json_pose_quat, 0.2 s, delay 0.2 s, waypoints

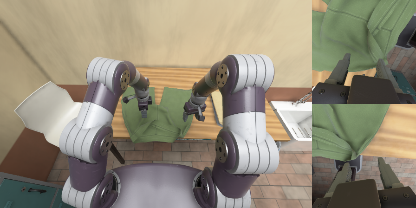R 412 -188 965, -1 0 -100, 26 -97 0, 62. L 465 75 947, 0 1 -100, -100 -9 0, 61. Base. Camera 17 0 1610, 60 1 -80, 1 -100 0
{"right": {"position": [0.412, -0.188, 0.965], "rotation": [0.000, -0.991, -0.130, 0.006], "gripper": 0.062}, "left": {"position": [0.465, 0.075, 0.947], "rotation": [0.001, -0.739, 0.674, 0.002], "gripper": 0.061}, "base": [0.000, 0.000, 0.000]}

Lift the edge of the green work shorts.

{"right": {"position": [0.413, -0.188, 0.965]}, "left": {"position": [0.466, 0.056, 0.928], "rotation": [0.001, -0.740, 0.673, 0.001], "gripper": 0.056}}
